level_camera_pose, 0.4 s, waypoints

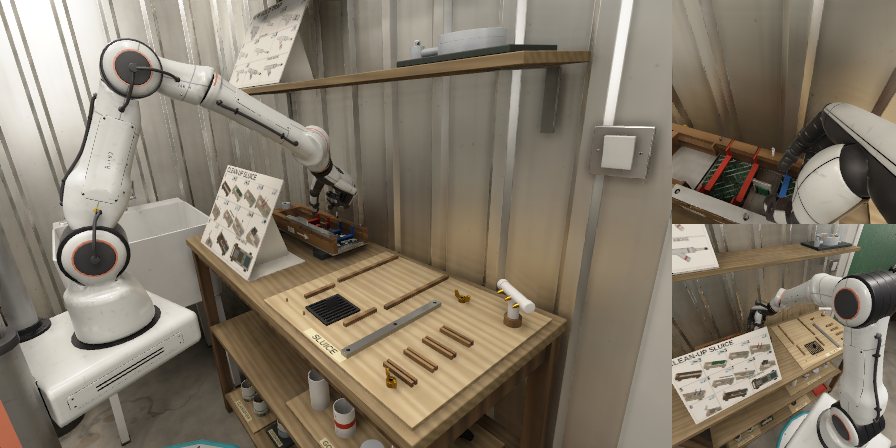R -63 337 1155, -34 86 39, 81 6 59, 21, tips 22 37 176, 22 96 178, 8 62 105, -14 58 93, -30 55 84. Base. Camera 483, -2 33 94, 100 7 0
R484584539466586539581506559021t500500500i500500500m500500500r500500500l500500500 B500500500

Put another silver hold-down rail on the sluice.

R484584539466586539581506559081t500453500i500547500
